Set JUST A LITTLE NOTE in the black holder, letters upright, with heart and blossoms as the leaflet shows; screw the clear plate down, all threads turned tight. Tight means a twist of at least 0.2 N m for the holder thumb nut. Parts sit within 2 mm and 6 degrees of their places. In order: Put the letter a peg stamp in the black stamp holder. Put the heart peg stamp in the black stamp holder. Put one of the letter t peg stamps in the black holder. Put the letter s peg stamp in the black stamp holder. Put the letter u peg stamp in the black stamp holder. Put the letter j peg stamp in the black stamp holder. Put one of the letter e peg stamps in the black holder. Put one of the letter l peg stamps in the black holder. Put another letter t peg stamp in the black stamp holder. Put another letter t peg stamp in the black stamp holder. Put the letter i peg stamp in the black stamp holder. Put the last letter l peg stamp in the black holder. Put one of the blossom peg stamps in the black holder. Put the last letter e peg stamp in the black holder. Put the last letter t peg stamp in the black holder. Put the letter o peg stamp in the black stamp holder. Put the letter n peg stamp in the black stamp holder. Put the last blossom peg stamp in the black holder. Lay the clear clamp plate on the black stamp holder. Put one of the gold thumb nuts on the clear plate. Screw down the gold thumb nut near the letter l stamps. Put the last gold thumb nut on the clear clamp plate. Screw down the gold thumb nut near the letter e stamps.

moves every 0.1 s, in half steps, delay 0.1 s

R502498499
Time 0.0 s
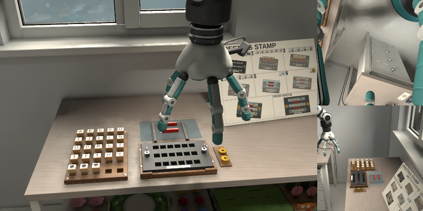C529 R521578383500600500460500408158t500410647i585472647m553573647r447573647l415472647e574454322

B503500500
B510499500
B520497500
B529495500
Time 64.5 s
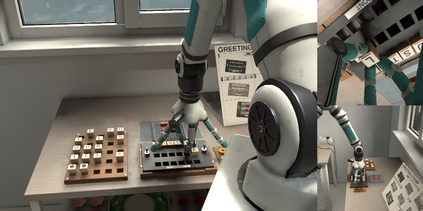C529 R521637440500600500490500600023t500480646i606466635m511516647r489516647l394467636e533487390

R499508498
R499508498
R502514499501498502500
R502522499
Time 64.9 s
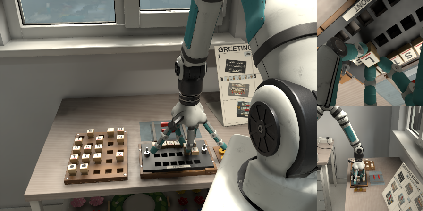C529 R521640440500600500492500600023t500480646i606466635m511516647r489516647l394467636e532488391

R502522499502498499500
R500516500
R499508498
R502504499
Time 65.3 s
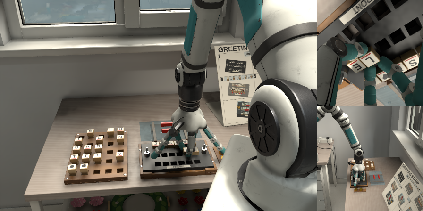C529 R521644440500600500491500600022t500480646i606466635m511515646r489516646l394467636e532491394

R502502499
hold
hold
R501500497t500502500i501500499l498499499
Rt500501500i501500500r500501500l499500500
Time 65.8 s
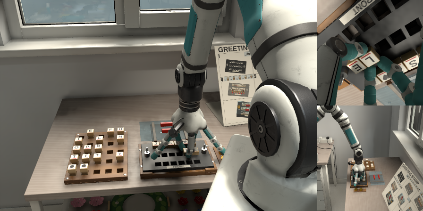C529 R521644440500600501491499600022t500480647i606466635m511515646r489515646l394466636e532492394

R501500497t500499500m501500500
R501498497m501501500r499501500
R501496497t500498500i500499500
R501492497t500498500i500499500m502502500r498501500
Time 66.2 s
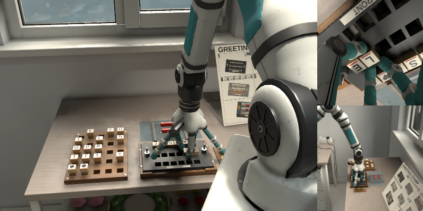C529 R521644440500600501491500600024t500479647i606466635m511516646r489516646l395467636e532491394

R501476497t500498500m502502500r498502500
R496460497i500501500
R473448495i501500499m501501500l498499498
R447444492i504499496m501501500l495498496
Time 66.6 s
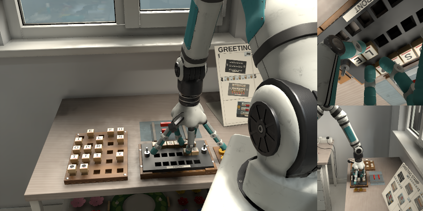C529 R520638440500600500491500600029t500477647i605466636m513518646r487518646l395467636e532488391

R421462491i504499497r500501500l496498496
R400486490
R393500489i504499497m500501500l496498497
R393502489i504499496l496498497
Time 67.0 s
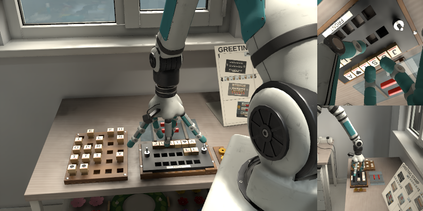C529 R502632438501600501491500600030t500477647i607465634m514518646r487519646l394466636e525485385

R393502489i504499496
R393502489i504498496r499500500l496498496
R395502488i503499497
R395502488
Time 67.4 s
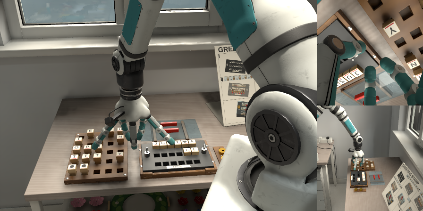C529 R481633436501600500491500600030t500477647i611464631m514519646r487519646l391465633e513489384

R397506489l496499496
R405512490
R432528492
R460542495
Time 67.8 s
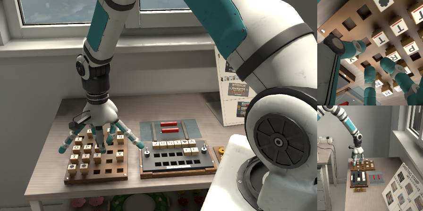C529 R456635434501600500491500600031t500477647i612464629m514519646r486519646l389464631e502495382

R484542499
R497530499
R504514498
hold
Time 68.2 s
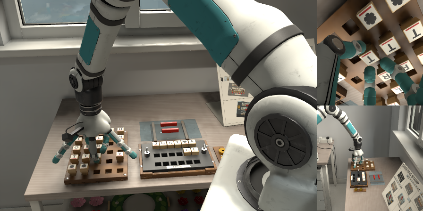C529 R453644433501600500491500600031t500477647i612464629m514519646r486519646l389464631e497502385

hold
R500500500t500502499m499499500r501500500l498499498
Rt500506499m497496500r503497500
R502500499t500505500
Rt500504500m497496500r502497500
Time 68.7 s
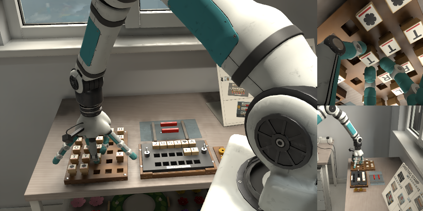C529 R453644433500600500491500600028t500479646i612464629m513518646r487518646l389464631e496503385

Rt500499500m500499500r499500500l498500498
R503496501t500502498i498500502m499499499r501499499l499500499
R502480499i497501503l501501501
R502460499t500504499i496501504m499498499r501498499
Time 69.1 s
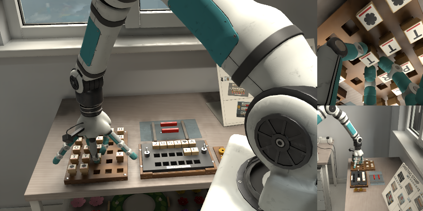C529 R453644433500600500491500600024t500480647i612464629m512516647r488517646l390464631e497503385

R509434500i495502504
R522420501l500500499
R555436505t500502499
R588468509i499500501
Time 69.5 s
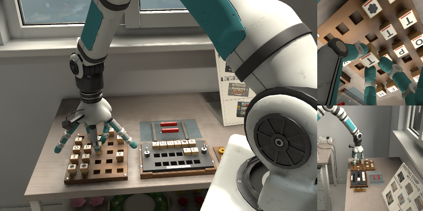C529 R455631434500600501491499600023t500481647i607465634m511516647r488517646l393465634e501494381

R607490511
R609498511
R608498509
R609498511
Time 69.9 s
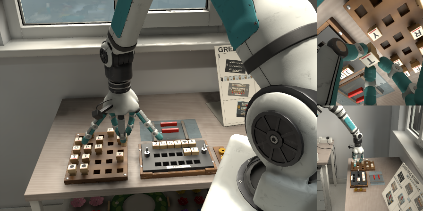C529 R476627436500600500490500600023t500481647i606465635m511516647r488517646l395466636e513487381

R611498510
R608500509
R605502508
R597508509
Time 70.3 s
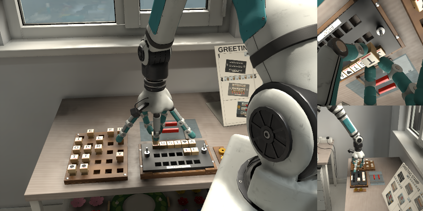C529 R500627438500600500490500600023t500481647i606465635m511516647r488517646l395466636e524483382

R570528507
R538546502
R515544499499500498500
R504530498
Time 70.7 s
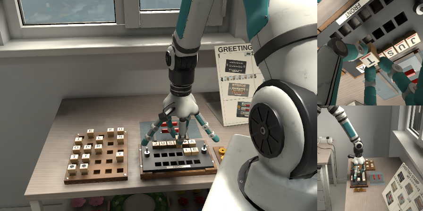C529 R515633440500600500490500600023t500481647i606465635m511516647r488517646l395466636e530485387

R501514497
hold
hold
R497500499
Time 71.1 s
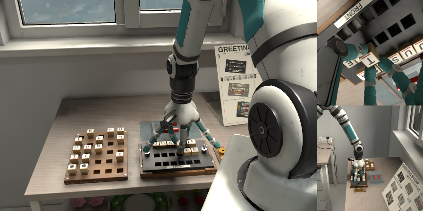C529 R516638440500600500491500600023t500481647i606465635m511516647r488517646l395466636e530488389

R497504499
R498506501
R500508500
R501516497
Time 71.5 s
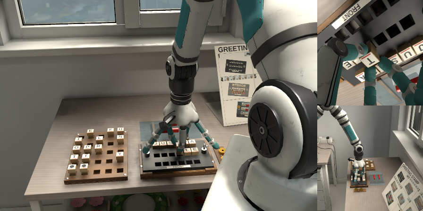C529 R515639440500600500491500600023t500481647i606465635m511516647r488517646l395466636e529488390

R501522497
R501520497
R501516497
R500510500
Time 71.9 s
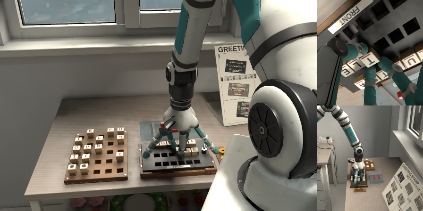C529 R515643440500600500491500600023t500481647i606465635m511516647r488517646l395466636e529491393

R500504500
Rt500504499m501499500r500499501
hold
hold
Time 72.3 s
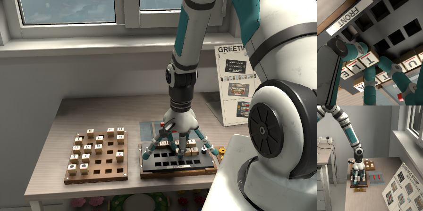C529 R515644440500600500491500600022t500481647i606465635m511515646r488515646l395466636e528492393

hold
R501502497t500503499m500499500l497499497
Rt500501500l499500499
R501500497t500499500m501500500r499500500l499500500
R501498497m501501500r499501500
R501496497t500499500
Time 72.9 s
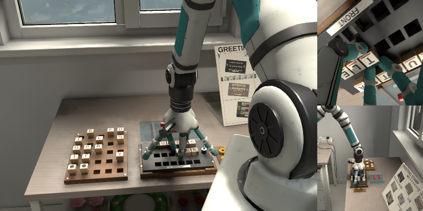C529 R515644440500600500491500600023t500480648i606465635m512515647r488516647l397467638e528492393

R501490497t500499500m501502500r499501500l499500500
R501476497t500497500m502503500r498503500l501500501
R496460497m502503500r498503500l501500501
R473448495t500497500i502500499m501501500l498499498
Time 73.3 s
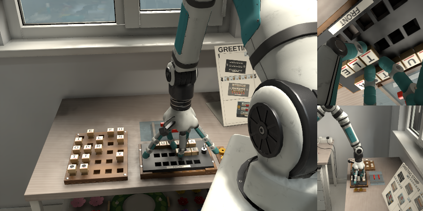C529 R515643440500600500491500600026t500479648i606465635m513517647r487517647l395466636e529490392

R444444493t500499499i504499496m500501500r500501500l495498495
R414464492i505498496l495498496
R397488489i505498496l493497494
R390500488l493498494
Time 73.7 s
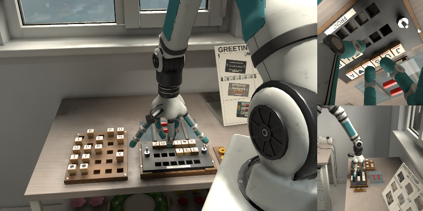C529 R504632438500600500491500600032t500476647i609465633m514519647r486519647l395466636e525485385

R391502489l496499496
R392502487i501500499l497499497
R393502489
R393502489
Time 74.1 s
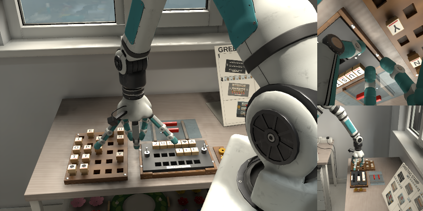C529 R480633436501600500491500600032t500476647i611464631m514519647r486519647l389464631e512489383

R391502489i503499497
R393504489
R402512489
R430528491
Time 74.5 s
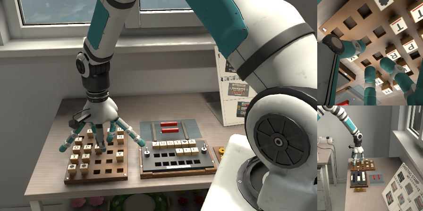C529 R456634434501600500491500600032t500476647i611464631m514519647r486519647l388463629e501496382

R457542494
R481540498
R496530500
R502516499
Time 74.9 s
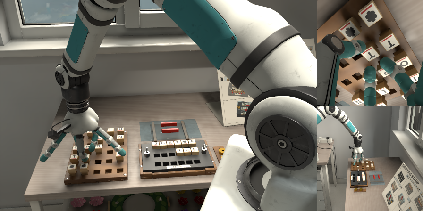C529 R444641433501600500491500600032t500476647i612464630m514519647r486520647l388463629e493504383

hold
hold
hold
R503500501t500502500i501500499m499498500r501498500
Rt500505500m497496500r503495500
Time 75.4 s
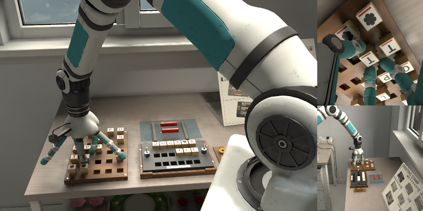C529 R444644432500600500491500600032t500476647i612464630m514519647r486520647l388463629e493506384

R504500498t500505500m497496500r503495500
Rt500505500m497495500r504495500
R502498499t500502499m499498499r502498499l501500501
R500496500i500499500r501498498l503501503
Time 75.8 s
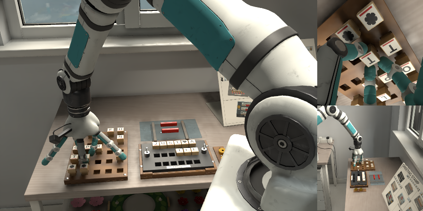C529 R445644433500600500491500600023t500480647i611464631m511516647r488516648l388463629e493506384

R502480499i499500501l504502504
R504458498l503501502
R511430499i499501501r500499499
R523418502l501500501
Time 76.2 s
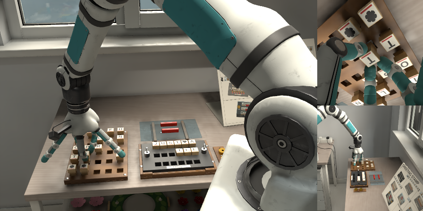C529 R445640433500600500491500600023t500480647i610464632m511515646r489515647l391465633e494503383

R559438508l502501502
R594470511
R611492510i499500501l501501501
R613498509r500498500l501500501
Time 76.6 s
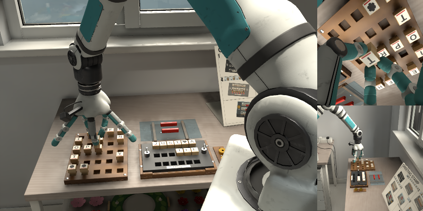C529 R457627434500600500490500600023t500480647i609465633m511515646r489516646l393465634e503492380

R612498511500500500500
R612498511l500499500
R611498510t500503499m500499500l498499498
R611500510
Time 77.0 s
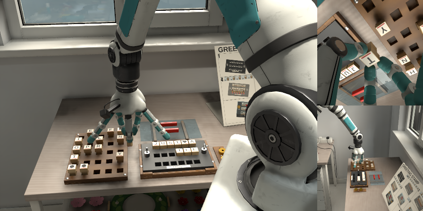C529 R481627436499600500491500600023t500480647i608465633m511515646r488516647l393465635e515486381

R609502511
R602508509
R574526507
R543544502
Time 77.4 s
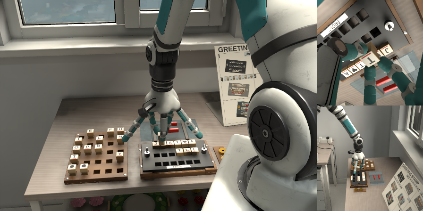C529 R504628439499600500490500600023t500480647i608465634m511516647r488516647l394465635e526483383

R518544500
R504532500
R499516498
hold
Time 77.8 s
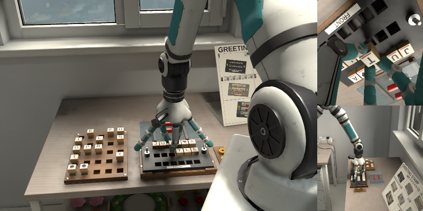C529 R510636439500600500490500600023t500480647i608465634m511516647r488516647l394465635e527488389

R501498497
hold
hold
R501500497500502500500
R501502497500504500500
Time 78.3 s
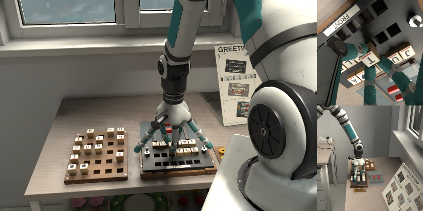C529 R510638439500600500490500600023t500480647i608465634m511516647r488516647l394465635e527488389

R501506497
R501508497
R501514497500498500500
R502520499500496500500
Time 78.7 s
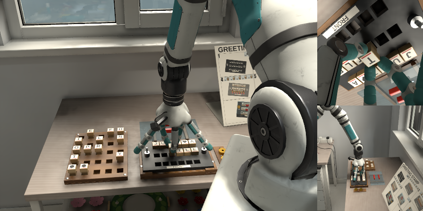C529 R510639439500600500492500600023t500480647i608465634m511516647r488516647l394465635e526489390

R502522499
R502518499
hold
R501502497
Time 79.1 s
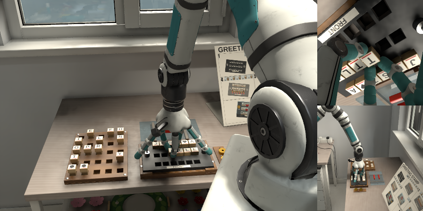C529 R510644439500600500490500600023t500481647i608465634m511516647r488516647l394465635e525492392

hold
hold
hold
R501500497t500501499r500499499l498500499
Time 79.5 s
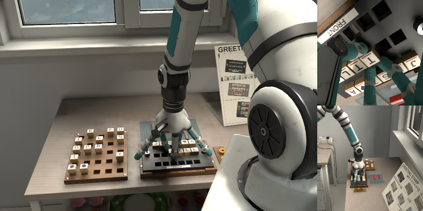C529 R510644439500600500490500600023t500481647i608465634m511516647r488516647l394465635e525492393

R500500496m500499500r500499500l499500500
R500498496t500499500m500501500r500501500
R503496496m501501500r500501500
R503496496t500499500r499501500
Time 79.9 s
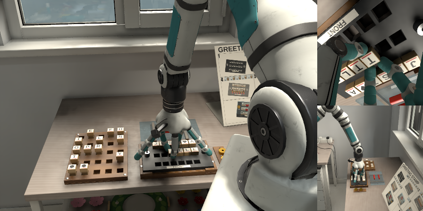C529 R510644439500600500490500600024t500480646i608465634m511517647r488517647l393465635e525492393

R501492497t500498500m501501500
R499476498t500497500m502502500r497502500
R497460499m503502499
R478448504i501500499m502501499
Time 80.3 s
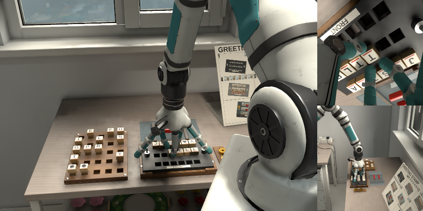C529 R510641439500600500490500600029t500477647i608465634m513519647r486518647l394466635e526490391

R451446510i502499498r500501500l496499496
R424464516i504499497l495498496
R405486518l496499497
R398500519i504499496
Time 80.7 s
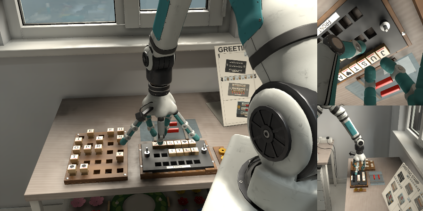C529 R500632441500600500490500600031t500477647i609465633m514519646r486520647l393465635e523487386

R398500522r500499499l496499496
R398500522l496499496
R398500519
R398502519
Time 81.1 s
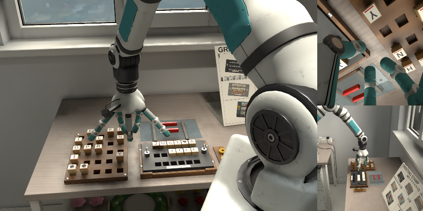C529 R474632446501600500490500600031t500477647i612464629m514519646r486519646l388464630e512494388

R398502519
R398500519
R399500521
R403506519
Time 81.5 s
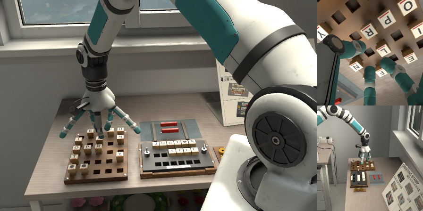C529 R452633451501600500491500600031t500477647i613464629m514519646r486519646l387464629e501503389

R411514518
R437530512
R465542505
R486538502
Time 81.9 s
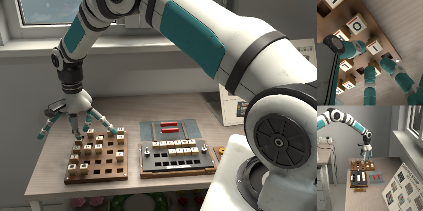C529 R435638454501600499491501600031t500477647i613464629m514519646r486519646l387464629e492517391

R498526501
R502514499
hold
hold
